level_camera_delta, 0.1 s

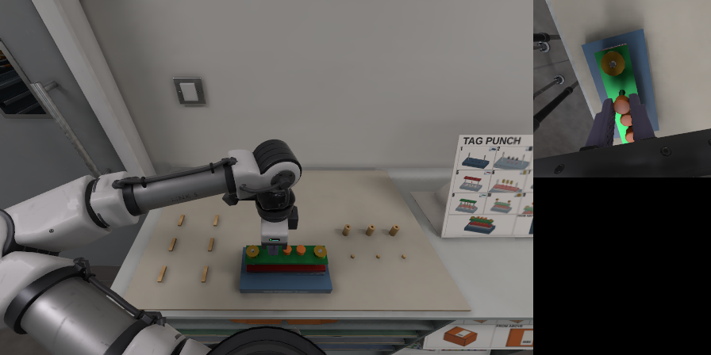R 14 439 264, 0 100 -1, 1 1 100, 19. Base. Head 0 42. Camera 1458, 0 67 74, 100 0 0

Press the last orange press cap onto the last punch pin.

R501502500500500500481 B500500500 E500500
